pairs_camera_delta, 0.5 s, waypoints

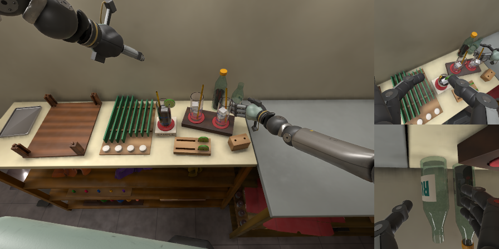R 266 -107 883, -35 -47 81, -93 30 -23, 84, tips 0 -52 145, 23 50 146, 0 50 147, -23 50 146. L -171 -219 562, 36 -5 93, 86 40 -31, 41, tips 0 30 145, 23 -103 129, 0 -29 146, -23 -103 129. Base. Head 8 52. Camera 722, 0 -61 -79

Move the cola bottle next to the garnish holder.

R: position x=-12 y=-23 z=+30 rotation rx=+0.0 ry=+0.1 rz=+0.1 grip=-1 thumb thumb_x=+0 thumb_y=+1 thumb_z=+0 middle middle_x=+0 middle_y=+0 middle_z=+0 ring ring_x=+0 ring_y=+0 ring_z=+0 | L: position x=-1 y=+0 z=+1 grip=+1 thumb thumb_x=+0 thumb_y=+0 thumb_z=+0 index index_x=+0 index_y=+0 index_z=+0 middle middle_x=+0 middle_y=+0 middle_z=+0 ring ring_x=+0 ring_y=+0 ring_z=+0 | base forward=+0 left=+0 turn_left=+0.0 | head pan=+0.2 tilt=-0.1
